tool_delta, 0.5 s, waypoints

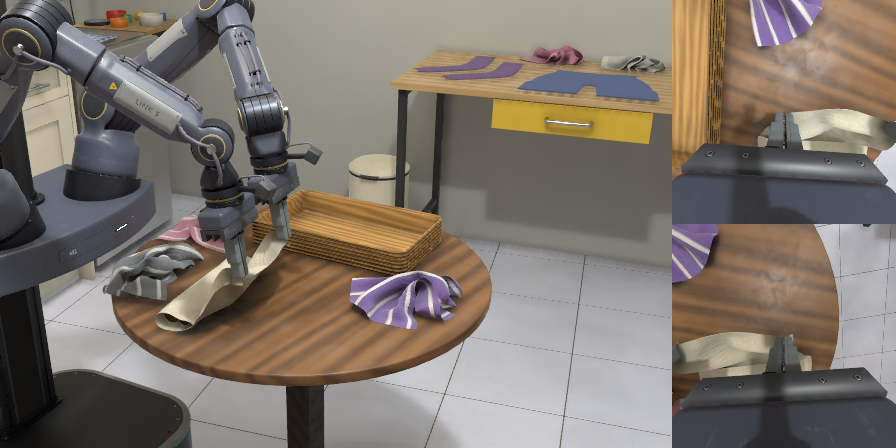R -163 616 1259, 15 99 -6, -39 0 -92, 2. L -98 614 1412, 16 99 -6, -39 0 -92, 2. Camera 731, 0 39 92, 100 0 0

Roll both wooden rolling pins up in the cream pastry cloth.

R468501478500505501498 L468501478500504501498
